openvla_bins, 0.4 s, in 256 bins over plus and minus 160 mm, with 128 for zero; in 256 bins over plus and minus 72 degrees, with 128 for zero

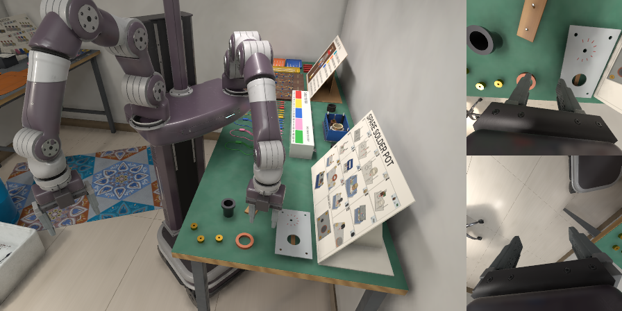R -399 158 711, 0 81 59, 78 -37 51, 94. L 85 179 798, 0 81 59, 96 17 -23, 51. Base. Camera 1482, 0 -81 -58

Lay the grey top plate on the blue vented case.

129 128 128 128 128 128 255 129 128 128 128 128 128 139 173 104 139
